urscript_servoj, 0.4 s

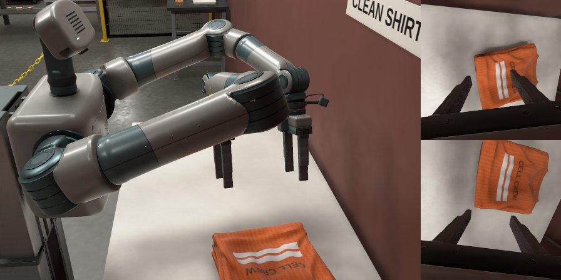R joints 112 3 -102 112 -71 91 96, 441 11 1076, 5 -31 -95, 12 -94 31, 90. L joints 107 25 -106 92 -68 64 69, 650 28 1075, 4 -31 -95, 13 -94 31, 91. Torso joints 745. Base. Camera 332 -958 1733, 7 87 -48, 100 -8 -1
servoj([1.9527, 0.0599, -1.7754, 1.9576, -1.2464, 1.5886, 1.6801]) # right
rq_move(75) # right
servoj([1.8690, 0.4337, -1.8557, 1.6034, -1.1944, 1.1140, 1.2101]) # left
rq_move(74) # left
set_torso([0.745])
set_base([0.000, 0.000, 0.0000])

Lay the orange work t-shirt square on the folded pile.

halt
